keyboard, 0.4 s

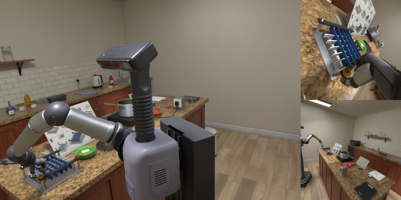R -575 563 865, 0 100 0, 23 0 97, 22, tips 13 15 104, 12 64 105, 5 37 61, -8 34 54. Base. Camera 657, -2 26 97, 100 8 0

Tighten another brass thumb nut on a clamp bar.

> q39 x1
